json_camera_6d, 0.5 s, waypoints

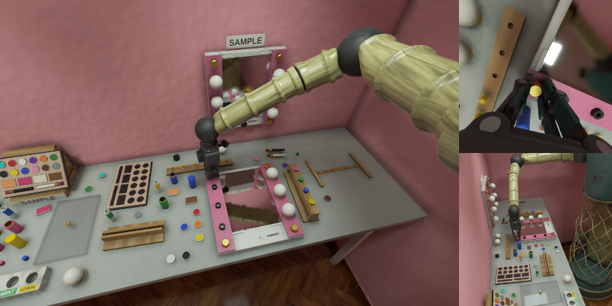R -73 82 878, 1 70 71, 34 67 -66, 21. Camera 1541, 0 -70 -72
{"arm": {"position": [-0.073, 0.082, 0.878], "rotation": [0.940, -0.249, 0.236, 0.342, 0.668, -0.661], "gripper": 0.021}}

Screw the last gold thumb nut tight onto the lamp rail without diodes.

{"arm": {"position": [-0.074, 0.082, 0.878], "rotation": [0.912, -0.296, 0.284, 0.411, 0.647, -0.642], "gripper": 0.036}}
